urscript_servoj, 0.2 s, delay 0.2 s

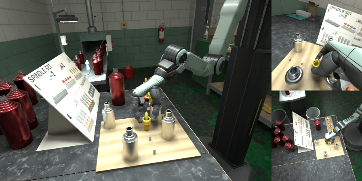R joints -23 19 94 -9 -73 44, 684 254 61, 9 33 -94, 97 -26 0, 15, tips 20 32 149, 20 79 150, 8 53 89, -13 48 80. Torso joints 736. Base. Camera 849 704 391, -25 -88 -41, -96 29 -4
servoj([-0.3963, 0.3398, 1.6414, -0.1608, -1.2771, 0.7640])
rq_move(222)
set_thumb([0.020, 0.032, 0.149])
set_index([0.020, 0.079, 0.150])
set_middle([0.008, 0.053, 0.089])
set_ring([-0.013, 0.048, 0.080])
set_torso([0.736])
set_base([0.000, 0.000, 0.0000])

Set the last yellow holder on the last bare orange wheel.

rq_move(255)
set_thumb([0.022, 0.056, 0.141])
set_index([0.024, 0.056, 0.142])
set_middle([0.008, 0.053, 0.085])
set_ring([-0.013, 0.048, 0.076])
